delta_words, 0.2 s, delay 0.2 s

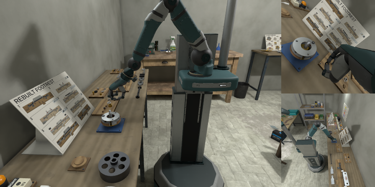R -155 403 867, 0 100 0, -99 0 -12, 2, tips 18 33 106, 18 58 107, 6 44 66. Base. Camera 508, -2 39 92, 100 4 0

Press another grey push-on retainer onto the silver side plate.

R away 1 tipaway 0 close 2t500501499i500497499m500500500 B560500498
